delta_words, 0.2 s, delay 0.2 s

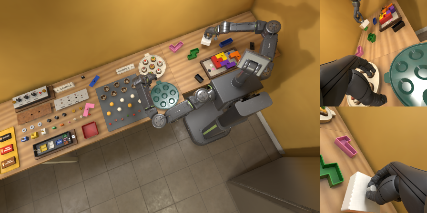R 324 1212 933, -1 100 3, -73 -2 68, 7, tips 12 29 104, 18 48 105, 3 49 106, -7 27 56, -16 28 53. L -116 1202 544, 0 100 0, -63 0 -78, 53, tips 13 -7 105, 18 -73 106, 3 -73 105, -7 -28 56, -16 -28 52. Base. Camera 2175, -5 96 28, 100 5 0

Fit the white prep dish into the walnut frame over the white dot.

R right 17 down 1 near 122 tipaway 1 ccw 31 tipleft 1 close 7t501509497i500494498m500497499r500500500l501500500 L right 0 tipaway 0 open 1t500500500m500500500r500501501l501500501 B500500500
